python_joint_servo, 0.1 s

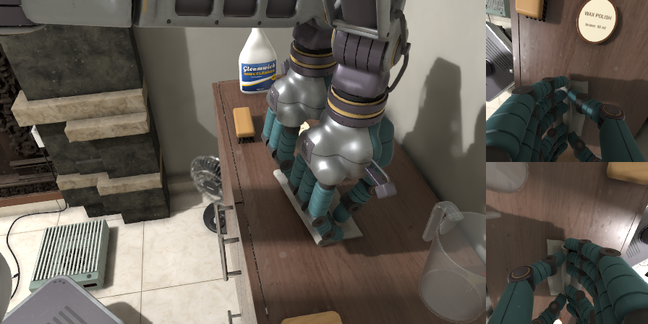R joints 42 45 10 99 -44 34 -143, 580 -545 49, -1 2 -100, -81 59 2, 4, tips 0 -19 231, 37 8 233, 0 13 235, -37 10 234. L joints -58 111 -83 34 77 78 171, 666 -428 49, -2 2 -100, 81 -58 -3, 2, tips 0 17 231, 37 -10 234, 0 -13 235, -37 -9 234. Torso joints 199. Camera 97 -714 631, 58 46 -67, 59 -81 -4
right.servo_j([0.727, 0.777, 0.174, 1.722, -0.767, 0.593, -2.493])
right.gripper.move(0.004)
right.move_thumb(0.000, -0.019, 0.231)
right.move_index(0.037, 0.008, 0.233)
right.move_middle(0.000, 0.013, 0.235)
right.move_ring(-0.037, 0.010, 0.234)
left.servo_j([-1.008, 1.946, -1.452, 0.591, 1.351, 1.363, 2.991])
left.gripper.move(0.002)
left.move_thumb(0.000, 0.017, 0.231)
left.move_index(0.037, -0.010, 0.234)
left.move_middle(0.000, -0.013, 0.235)
left.move_ring(-0.037, -0.009, 0.234)
torso.move(0.199)

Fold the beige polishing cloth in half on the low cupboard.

right.servo_j([0.728, 0.777, 0.173, 1.722, -0.768, 0.592, -2.492])
right.gripper.move(0.025)
right.move_thumb(0.000, -0.027, 0.232)
right.move_index(0.037, 0.024, 0.234)
right.move_middle(0.000, 0.026, 0.235)
right.move_ring(-0.037, 0.024, 0.234)
left.gripper.move(0.025)
left.move_thumb(0.000, 0.029, 0.232)
left.move_index(0.037, -0.024, 0.234)
left.move_middle(0.000, -0.025, 0.234)
left.move_ring(-0.037, -0.025, 0.234)
